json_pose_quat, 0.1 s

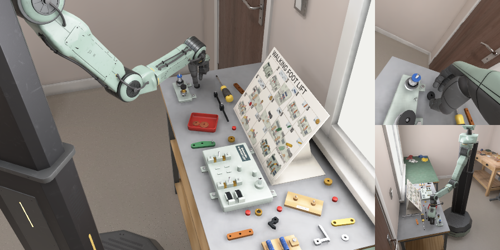R 713 -149 46, 3 0 -100, 98 19 3, 31, tips 19 31 149, 31 81 150, 8 81 150, -13 49 80. Base. Camera -578 -664 965, 70 31 -65, 37 -93 -5
{"arm": {"position": [0.713, -0.149, 0.046], "rotation": [0.010, 0.637, 0.771, 0.011], "gripper": 0.031, "thumb": [0.019, 0.031, 0.149], "index": [0.031, 0.081, 0.150], "middle": [0.008, 0.081, 0.150], "ring": [-0.013, 0.049, 0.080]}, "base": [0.000, 0.000, 0.000]}

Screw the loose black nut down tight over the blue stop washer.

{"arm": {"position": [0.712, -0.148, 0.043], "rotation": [0.009, 0.637, 0.771, 0.011]}}
